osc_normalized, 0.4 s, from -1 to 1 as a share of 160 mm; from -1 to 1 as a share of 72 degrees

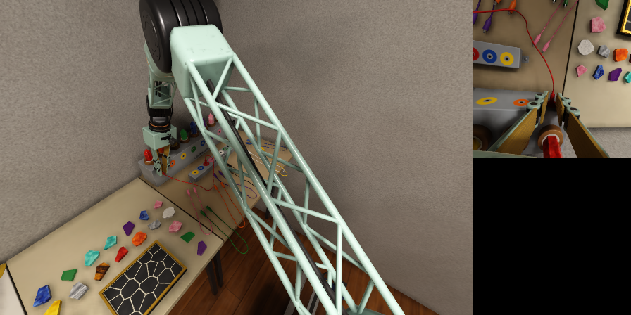R 781 557 105, -8 18 -98, -77 61 17, 22. Base. Head -2 40. Camera 65 207 774, 77 -3 -64, -4 -100 0

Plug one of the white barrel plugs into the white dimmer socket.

[0.019, -0.080, 0.231, 0.011, -0.002, -0.004, 0.75, 0.000, 0.000, 0.000, 0.000, 0.000]
